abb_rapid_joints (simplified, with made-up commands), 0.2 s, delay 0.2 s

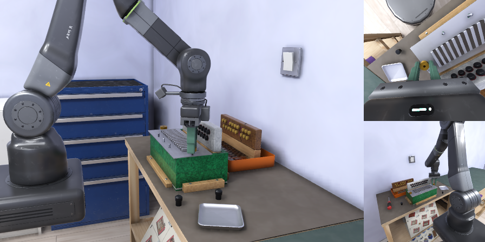R joints 8 29 102 0 49 -160, 455 -122 120, 0 0 -100, 48 88 0, 23. Torso joints 487. Base. Camera 161 -893 387, 32 92 -23, 95 -32 1
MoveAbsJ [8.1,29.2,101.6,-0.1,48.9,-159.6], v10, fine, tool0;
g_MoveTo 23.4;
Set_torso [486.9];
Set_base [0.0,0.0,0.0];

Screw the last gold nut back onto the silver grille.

MoveAbsJ [8.1,29.7,101.8,0.0,48.2,-159.7], v10, fine, tool0;
g_MoveTo 0.2;
